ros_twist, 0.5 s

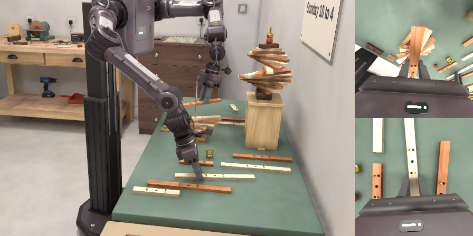R 569 -421 17, 34 15 -93, 39 -92 0, 23. L 453 -61 165, -17 -20 -97, 78 -62 -1, 23. Base. Camera 924 -1475 627, -36 87 -34, 92 39 2

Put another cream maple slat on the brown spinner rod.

right_twist: {linear: {x: 0.000, y: -0.001, z: 0.001}, angular: {x: 0.00, y: 0.00, z: 0.00}}
right_gripper: {position: 0.001}
left_twist: {linear: {x: 0.000, y: 0.002, z: -0.087}, angular: {x: 0.00, y: 0.00, z: 0.00}}
left_gripper: {position: 0.000}
cmd_vel: {linear: {x: 0.000, y: 0.000}, angular: {z: 0.000}}
